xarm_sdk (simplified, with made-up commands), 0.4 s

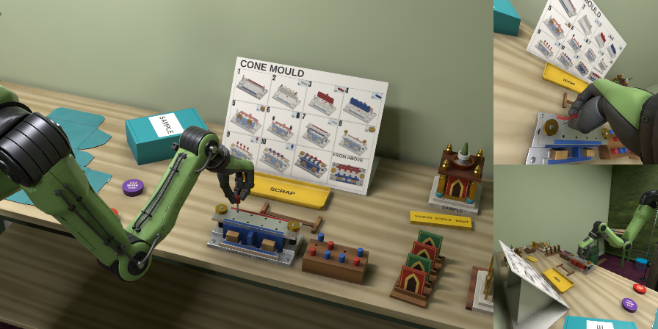R 549 -220 112, -1 -13 -99, 100 -3 0, 6, tips 16 36 125, 24 56 126, 6 58 125, -10 41 60. Base. Camera -489 -1147 1180, 62 54 -57, 66 -75 1
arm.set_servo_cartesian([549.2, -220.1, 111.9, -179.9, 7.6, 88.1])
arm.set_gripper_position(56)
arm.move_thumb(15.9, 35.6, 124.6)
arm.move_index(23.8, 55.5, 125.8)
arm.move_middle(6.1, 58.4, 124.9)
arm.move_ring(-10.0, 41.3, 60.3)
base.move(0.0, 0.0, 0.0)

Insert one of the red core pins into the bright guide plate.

arm.set_servo_cartesian([549.1, -220.3, 100.3, -180.0, 7.6, 88.0])
arm.set_gripper_position(0)
arm.move_thumb(15.5, 40.0, 123.1)
arm.move_index(23.2, 53.4, 125.1)
arm.move_middle(6.1, 55.9, 123.8)
arm.move_ring(-10.0, 41.3, 60.2)
